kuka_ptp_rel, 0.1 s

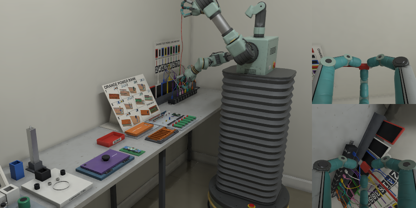R joints 71 10 -89 110 70 -126 140, 545 25 179, 72 -2 -69, 69 -5 72, 36, tips 0 -26 133, 23 13 132, -23 13 133. L joints 145 18 -106 115 76 -101 -14, 545 32 705, 100 0 7, -6 50 86, 16, tips 0 16 132, 14 -7 132, -14 -7 132. Torso joints 385. Base. Camera -471 1924 679, 52 -80 -29, -84 -54 0

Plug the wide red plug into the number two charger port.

R: PTP_REL {A1 -0.71, A2 -2.77, A3 -2.34, A4 -1.52, A5 -0.18, A6 -7.21, A7 6.09}
R: GRIP(33.6)
R: SET_thumb({thumb_x 0.0, thumb_y 2.2, thumb_z 0.0})
R: SET_index({index_x -2.3, index_y -1.1, index_z -0.1})
R: SET_middle({middle_x 2.3, middle_y -1.1, middle_z 0.0})
L: GRIP(0.7)
